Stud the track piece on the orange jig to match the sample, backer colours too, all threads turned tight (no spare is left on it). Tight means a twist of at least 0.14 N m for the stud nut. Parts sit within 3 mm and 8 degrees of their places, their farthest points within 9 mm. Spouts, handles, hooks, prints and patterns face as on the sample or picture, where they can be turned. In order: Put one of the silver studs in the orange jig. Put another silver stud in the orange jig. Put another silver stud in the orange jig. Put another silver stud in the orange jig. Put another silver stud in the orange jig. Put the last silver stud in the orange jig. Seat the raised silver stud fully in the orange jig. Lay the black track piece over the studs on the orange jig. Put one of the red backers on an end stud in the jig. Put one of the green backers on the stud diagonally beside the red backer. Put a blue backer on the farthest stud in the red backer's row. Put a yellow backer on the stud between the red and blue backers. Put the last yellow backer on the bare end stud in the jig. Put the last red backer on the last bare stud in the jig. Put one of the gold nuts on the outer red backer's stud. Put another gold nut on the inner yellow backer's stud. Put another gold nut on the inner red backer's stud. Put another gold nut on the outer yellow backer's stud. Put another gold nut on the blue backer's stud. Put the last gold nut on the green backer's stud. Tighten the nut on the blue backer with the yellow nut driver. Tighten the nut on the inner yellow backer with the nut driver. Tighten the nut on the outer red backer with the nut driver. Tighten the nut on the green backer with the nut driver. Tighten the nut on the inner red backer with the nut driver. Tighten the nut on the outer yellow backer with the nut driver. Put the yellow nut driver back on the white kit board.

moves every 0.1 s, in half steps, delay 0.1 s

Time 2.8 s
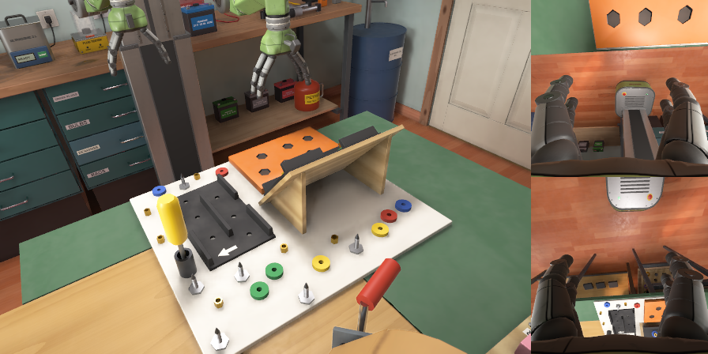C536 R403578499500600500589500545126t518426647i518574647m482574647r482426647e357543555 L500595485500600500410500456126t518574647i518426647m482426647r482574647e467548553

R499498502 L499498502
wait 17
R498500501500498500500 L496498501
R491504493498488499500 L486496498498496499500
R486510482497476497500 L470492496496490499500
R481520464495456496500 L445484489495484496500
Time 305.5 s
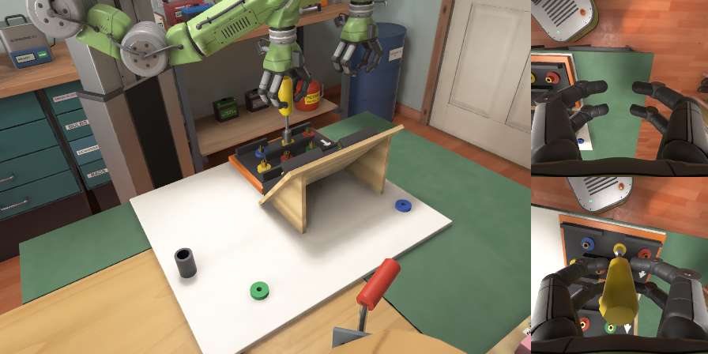C536 R502595454500600500567500575026t519479630i518521631m482520630r482479631e428554447 L552593489500600500586500551030t518523631i518477631m482478630r482523631e481542519

R497498500500388500500
R497498500500388500500
R497498500500388500500
R497498500500386500500
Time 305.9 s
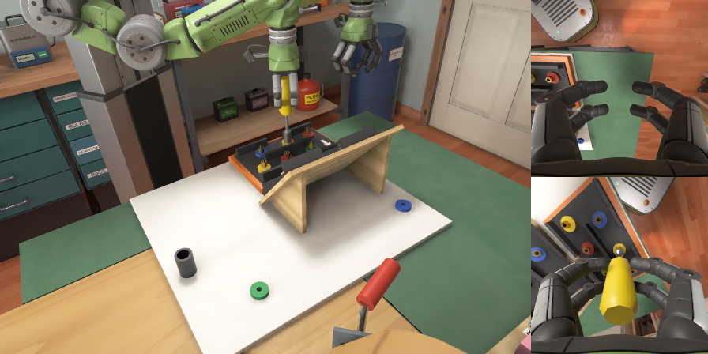C536 R502595454500600500491500600026t519479630i518521631m482520630r482479631e427550447 L552593489500600500586500551030t518523631i518477631m482478630r482523631e481542519

R497498500500386500500
R497498500500388500500
R497500500500388500500
R498498501500388500500
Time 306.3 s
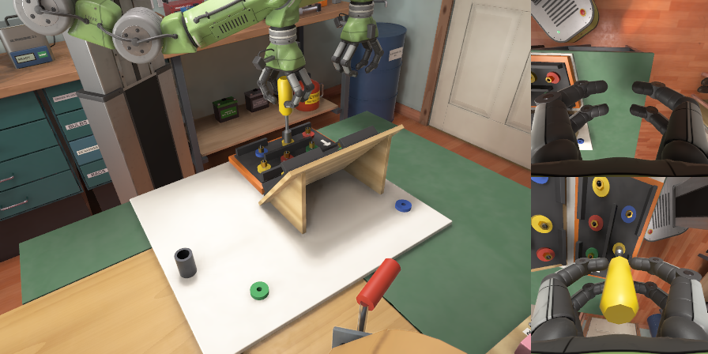C536 R502595454500600500421500561026t519479630i518521631m482520630r482479631e426547447 L552593489500600500586500551030t518523631i518477631m482478630r482523631e481542519

R498498501500388500500
R497498500500386500500
R497498500500386500500e500498500
R497498500500388500500
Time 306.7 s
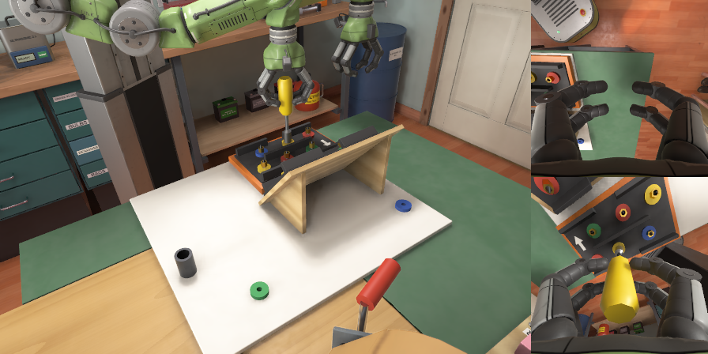C536 R502595454500600500401499483026t519479630i518521631m482520630r482479631e426543447 L552593489500600500586500551030t518523631i518477631m482478630r482523631e481542519

R497500500500388500500e502502499
R499498498500386500500e502504499 Le500492500
R497500500501388502500
R500498500502394499500e502498499
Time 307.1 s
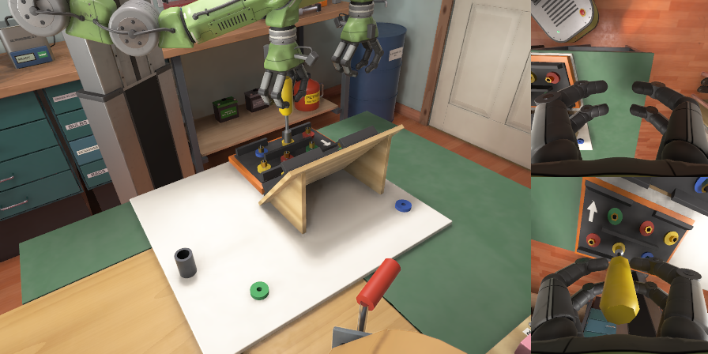C536 R502595454500600499445499416026t519479630i518521631m482520630r482479631e426544447 L552593489500600500586500551030t518523631i518477631m482478630r482523631e481542519

R497500500500402500500
R497498500500420500500e502500499 Le502500499
R497498500500444500500
R497498500500470500500
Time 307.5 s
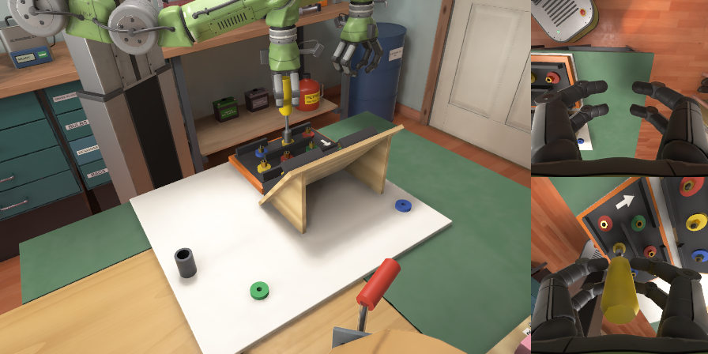C536 R502595454500600499511499401026t519479630i518521631m482520630r482479631e426543447 L552593489500600500586500551030t518523631i518477631m482478630r482523631e481542519

hold
hold
hold
R497502500t499505501i500495500m500496501r500505500
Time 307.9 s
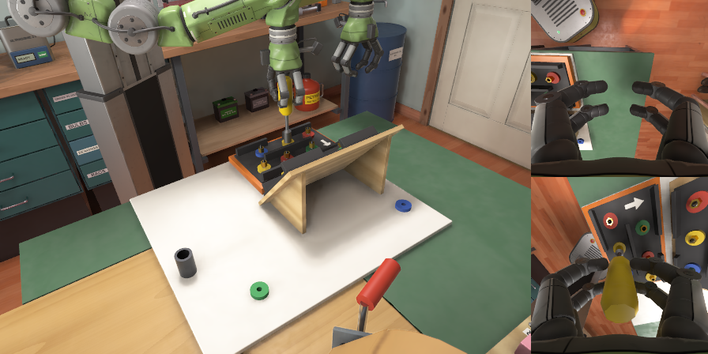C536 R502595454500600499525499403026t519479630i518521631m482520630r482479631e426542447 L552593489500600500586500551030t518523631i518477631m482478630r482523631e481542519

hold
Ri500495500m500495500r500505500
R498500501500502500500t500503500i500495500m500495500r500505500
R498500501500512500500t500498500i500495500m500497500r500505500
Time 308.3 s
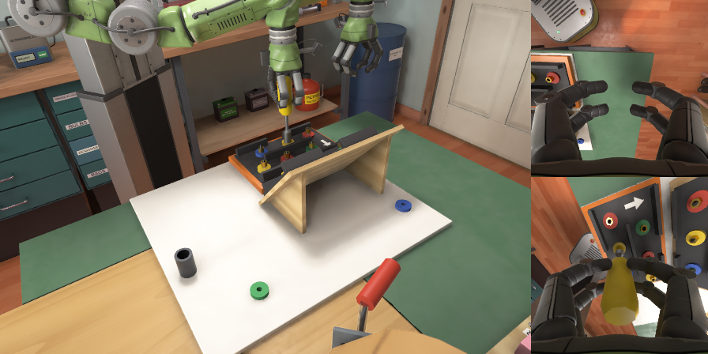C536 R502595454500600499524499403017t518484631i518516631m482517631r482484631e425543447 L552593489500600500586500551030t518523631i518477631m482478630r482523631e481542519

R497500500500524500500t500503497i500492496m500492496r500508496
R497500500502546499500t500509493i500484490m500484490r500516490
R497500500502568499500t500514491i500478484m500478484r500523484
R497498500500586500500m500478485r500522485
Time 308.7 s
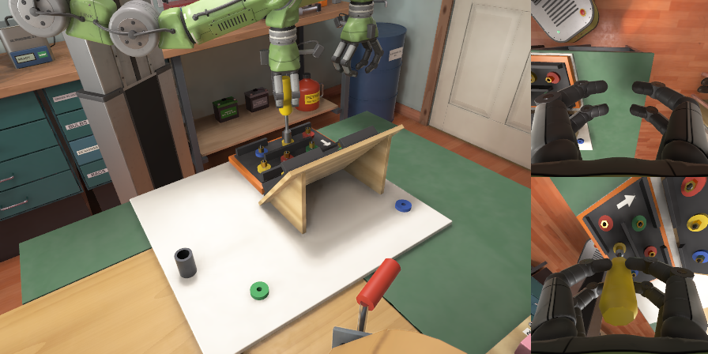C536 R502595454500600500500500400016t518484630i518515631m482516631r482484631e426544447 L552593489500600500586500551030t518523631i518477631m482478630r482523631e481542519

R497498500500600500500i500478485
R498498501500606500500t500513492m500479486r500521486
R497498500498606501500i500479486
R497498500498606501500
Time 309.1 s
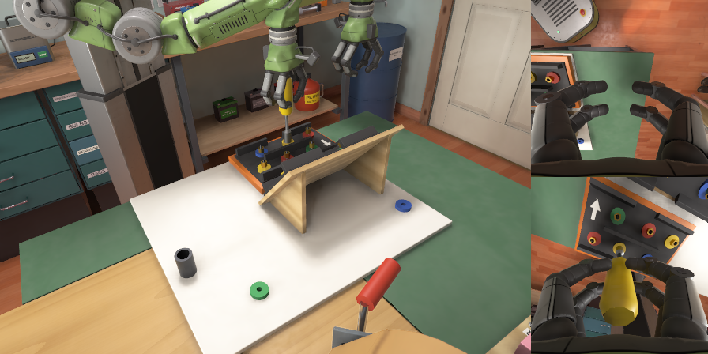C536 R502595454500600500434500425016t518484630i518515631m482516631r482484631e426547447 L552593489500600500586500551030t518523631i518477631m482478630r482523631e481542519

R497498500499606498500
R497498500499606498500
R498498501500606500500
R498498501500606500500t500512492i500480486m500480487r500520487
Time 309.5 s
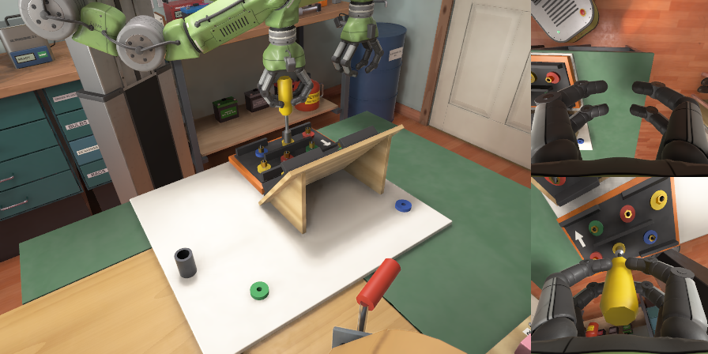C536 R502595454500600500400500492015t518484630i518515631m482516631r482484631e427551447 L552593489500600500586500551030t518523631i518477631m482478630r482523631e481542519

R497498500500606500500
R497498500500606500500
R497498500500606500500e506504501
R497498500500606500500
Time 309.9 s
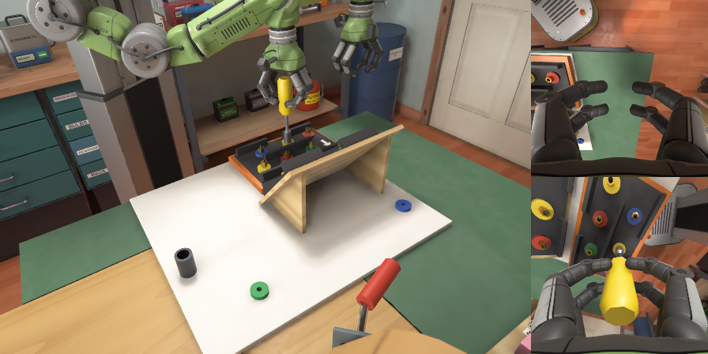C536 R502595454500600500423500564016t518484630i518515631m482516631r482484631e428555447 L552593489500600500586500551030t518523631i518477631m482478630r482523631e481542519

R497498500500606500500e504500499
R497498500500606500500e503496500
R497498500500606500500
R497498500500606500500e503498500 Le502502499
